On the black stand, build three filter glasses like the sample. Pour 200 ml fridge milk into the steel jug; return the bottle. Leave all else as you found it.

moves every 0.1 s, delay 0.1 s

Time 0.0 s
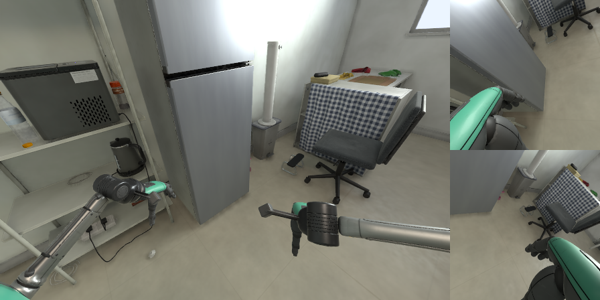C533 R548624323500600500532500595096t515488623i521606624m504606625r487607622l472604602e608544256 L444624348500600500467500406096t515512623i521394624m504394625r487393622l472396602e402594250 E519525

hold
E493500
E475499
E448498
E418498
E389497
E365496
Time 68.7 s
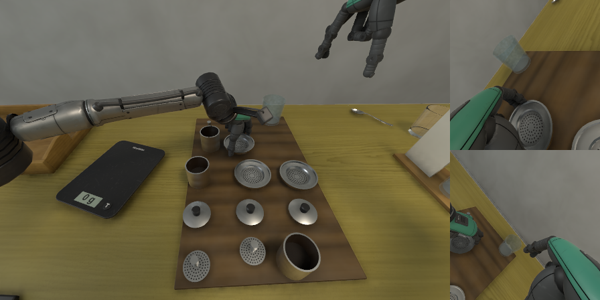C543 R560528340500600500465500594096t516492624i524602625m506603625r490540566l479539560e617515257 L514589348500600500451500413085t515503624i524403625m506403625r490460559l479460553e427534285 E500524

L500476500e500487499
L499468499r499499499l500499499e499483499
L498460499e498482498
L491460498e494485497
L480460497500498500500r500499499e484483492
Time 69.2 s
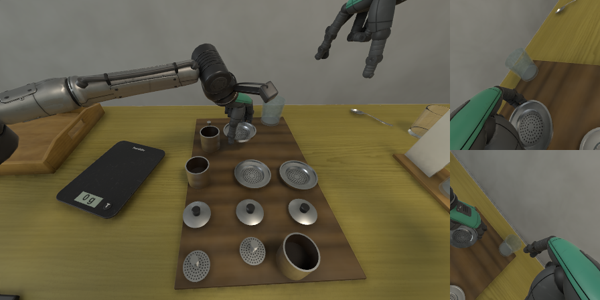C543 R560528340500600500465500594096t516492624i524602625m506603625r490540566l479539560e617515257 L513573348500600500451500413085t515503624i524403625m506403625r490458557l478459551e425526284 E500524

R498502502 L468466494
R496507508500501500500 L459469494500497500500
R494514517500502500500 L455474494499497500500
R491521525500503500500 L455474494499497500500
R488526531500504500500 L455474494499497500500e471492480
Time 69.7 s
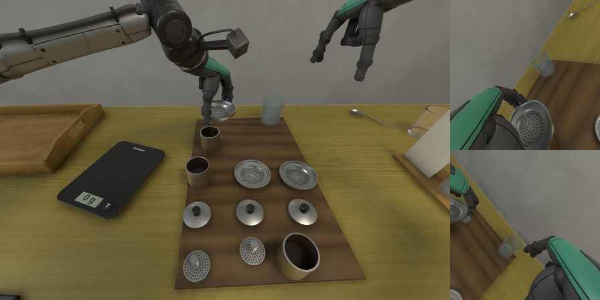C543 R559533346500600500467500594096t516492624i524602625m506603625r490540566l479539560e614516261 L494557345500600500455500411085t515503624i524403625m506403625r490457556l478459551e410522277 E500524

R487528534500504500500 L455474494500497500500e473491479
R487529535500504500500 L455474493500497500500
R486530536501504500500 L455474493499497500500
R486530536501504500500 L455473494499497501500
R487530536501504500500 L455473494500497501500
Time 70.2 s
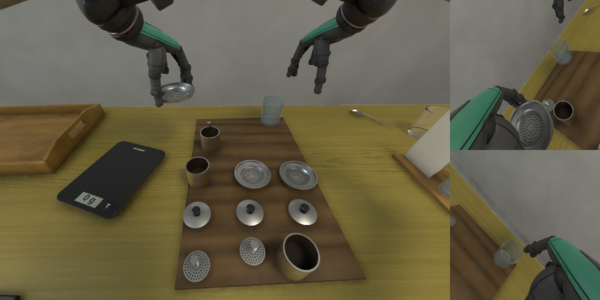C543 R551548364500600500474500597096t516492624i524602625m506603625r490540566l479539560e603520273 L470543342501600500460500408085t515503624i524403625m506403625r490457556l478459551e397519266 E500524

R487529535501504500500e472506520 L456475494500497500500
R488527533501504500500 L458476494500497500500
R489522528501504500500 L464479494500497500500e489495486
R492517520 L474484496499498500500e493495489
R496509512501502500500 L485490497
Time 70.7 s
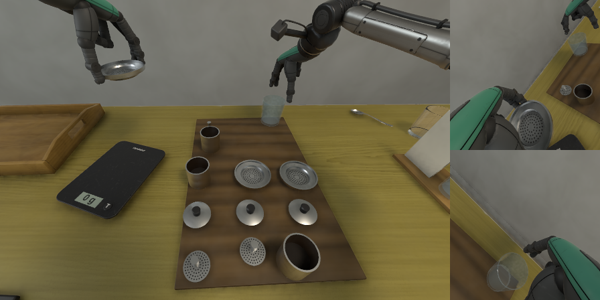C543 R545563381500600499481501598096t516492624i524602625m506603625r490540566l479539560e588524282 L448530339501600500466501406085t515503624i524403625m506403625r490457556l478459551e390518257 E500524

R499504505 L494495499
hold
hold
hold
hold
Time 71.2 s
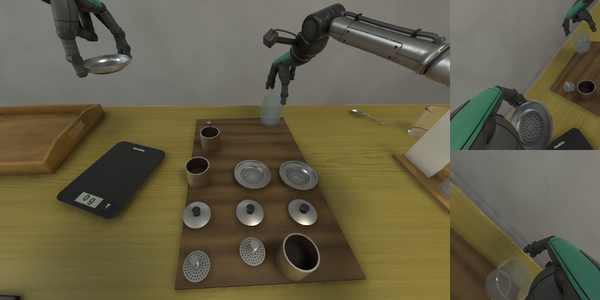C543 R544565383500600500482500598096t516492624i524602625m506603625r490540566l479539560e586524283 L446529339500600500466500406085t515503624i524403625m506403625r490457556l478459551e390518257 E500524

hold
R501498500 L501500499
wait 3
R500506500
R499513501
R500517501
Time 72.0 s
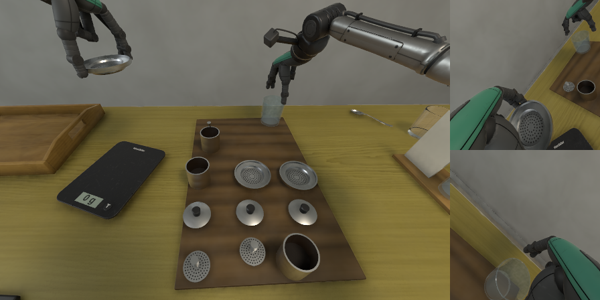C543 R544566383500600500482500598096t516492624i524602625m506603625r490540566l479539560e587525283 L446529339500600500466500406085t515503624i524403625m506403625r490457556l478459551e390518257 E500524

R500518501
R500517500
R500515499
R500508500
R500502500
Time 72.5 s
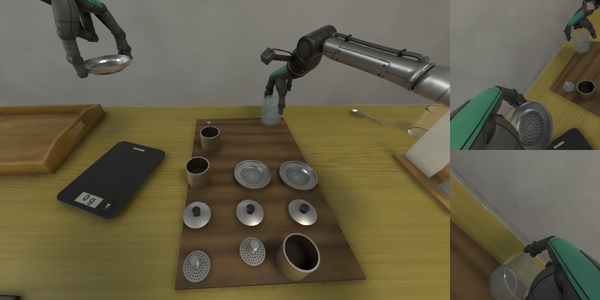C543 R544575383500600500482500598096t516492624i524602625m506603625r490540566l479539560e587529283 L446529339500600500466500406085t515503624i524403625m506403625r490457556l478459551e390518257 E500524

hold
hold
Rt499506501i500499500m500497500
Rt499512501i500494500m500492500
Rt500515501i500490500m500488500
Rt500512500i500489500m500488500
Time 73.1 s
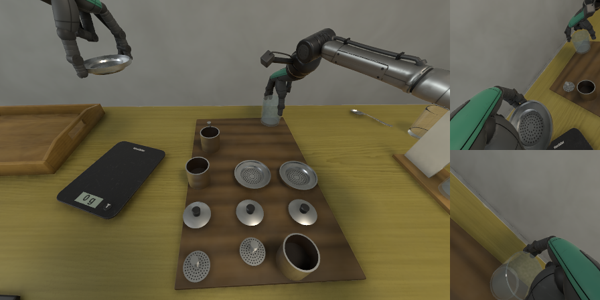C543 R544575383500600500482500598084t515499625i524598626m506598625r490540566l479539560e587529283 L446529339500600500466500406085t515503624i524403625m506403625r490457556l478459551e390518257 E500524

Rt500510500i500490500m500488500
Rt500501500i500490500m500495500
Rt500506500i500501500m500499500
Rt501514499i499500500m500498499r500500498l500500498
Rt501522498i499497500m500495499r500500497
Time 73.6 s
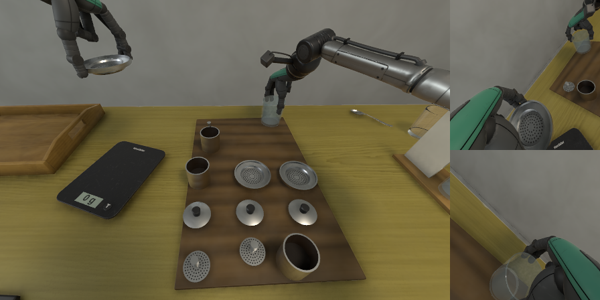C543 R544575383500600500482500598069t515505624i524590626m506589625r490540566l479539560e587529283 L446529339500600500466500406085t515503624i524403625m506403625r490457556l478459551e390518257 E500524

Ri499493500m500492499l501500497
Ri499489500m500489499r500500497
Rt500517499m500488499r500500497l501501497
hold
Rr500500497l500500498
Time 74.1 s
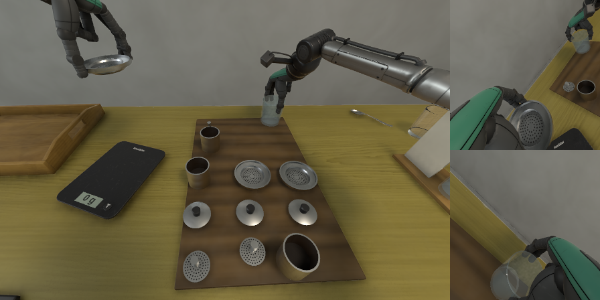C543 R544575383500600500482500598067t515508624i523590625m506589625r490540561l479540555e587529283 L446529339500600500466500406085t515503624i524403625m506403625r490457556l478459551e390518257 E500524

Rt500519498i500492500m501490499r500501497l500500498
R500498499
R500493499r500501497l500501498
R500486499
R500478499
R501471496500499500500i499492501r500501499l500501499
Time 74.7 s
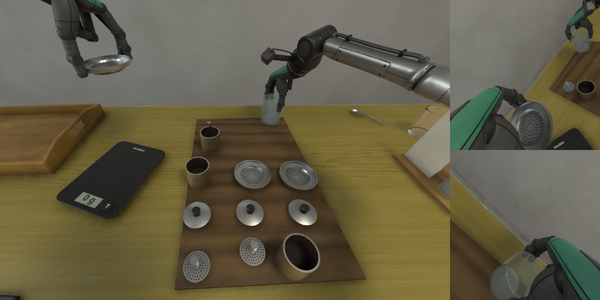C543 R544572383500600500482500598067t515508624i524590625m506590625r490541557l479541552e587527283 L446529339500600499466500406085t515503624i524403625m506403625r490457556l478459551e390518257 E500524

R506467483500498500500e516484491
R511466470500497500500e530483483
R514465463500496500500t501519498r499501499l500501499e535486478 L501499499
R515466460500495500500e534489476
R515467460499495500500
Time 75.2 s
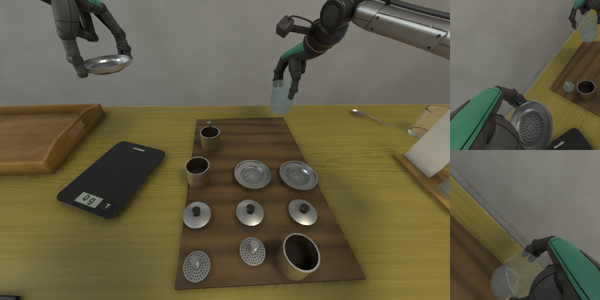C543 R549554371500600501477499597067t515508624i524591626m506590625r490542556l478542551e601520274 L446529339500600500466500406085t515503624i524403625m506403625r490457556l478459551e390517257 E500524

R515466460499496500500
R514467459499496500500
R514467459499495500500
R514468461499495500500
R514470464499496500500e515492478
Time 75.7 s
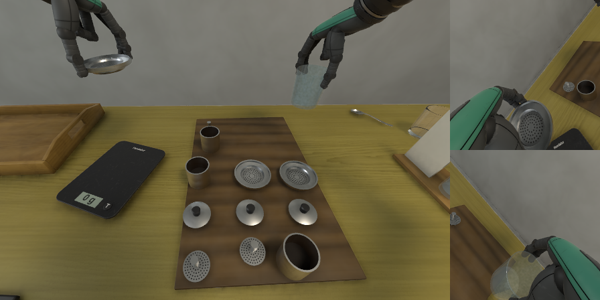C543 R557537350500600500469500595067t515508624i524591626m506590625r490543556l478542551e614517261 L446529339500600499466500406085t515503624i524403625m506403625r490457556l478459551e390517257 E500524

R511476472499497500500
R507483480
R503491490
R501497497500499500500
hold
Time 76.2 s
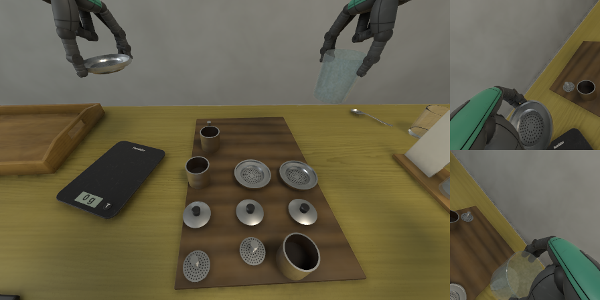C543 R561528339500600500466500594067t515508624i524591626m506590625r490543556l478542551e617515256 L446529339500600500466500406085t515503624i524403625m506403625r490457556l478459551e390517257 E500524

hold
B499500501
B494504511
Rt502519499i498491500r500501500 B483510528
B472516545
